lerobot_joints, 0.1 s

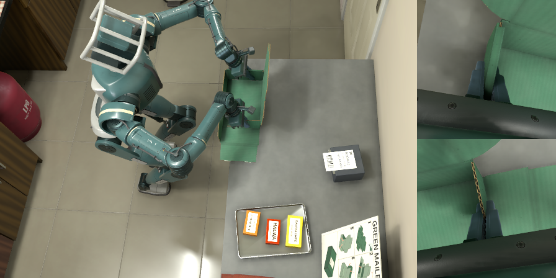R joints 100 36 -97 103 -102 78 -111, 524 -129 862, 37 0 -93, 0 -100 0, 2. L joints 82 35 -78 107 57 -88 69, 533 113 857, 50 -1 -86, -2 -100 0, 9. Torso joints 251. Base. Camera 655 -1036 2591, -15 43 -89, 99 9 -12
{"right_j1.pos": 100.1, "right_j2.pos": 36.1, "right_j3.pos": -97.4, "right_j4.pos": 103.0, "right_j5.pos": -102.3, "right_j6.pos": 78.3, "right_j7.pos": -111.4, "right_grip.pos": 2, "left_j1.pos": 82.0, "left_j2.pos": 34.7, "left_j3.pos": -78.5, "left_j4.pos": 107.0, "left_j5.pos": 57.3, "left_j6.pos": -87.7, "left_j7.pos": 68.7, "left_grip.pos": 8, "t1.pos": 251.2, "forward.pos": 0.0, "left.pos": 0.0, "turn_left.pos": 0.0}

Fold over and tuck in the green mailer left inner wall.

{"right_j1.pos": 99.8, "right_j2.pos": 35.8, "right_j3.pos": -97.6, "right_j4.pos": 102.7, "right_j5.pos": -102.6, "right_j6.pos": 78.1, "right_j7.pos": -111.5, "right_grip.pos": 4, "left_j1.pos": 81.0, "left_j2.pos": 34.8, "left_j3.pos": -80.8, "left_j4.pos": 106.4, "left_j5.pos": 55.9, "left_j6.pos": -85.3, "left_j7.pos": 69.9, "left_grip.pos": 6, "t1.pos": 252.1, "forward.pos": 0.1, "left.pos": 0.0, "turn_left.pos": 0.0}
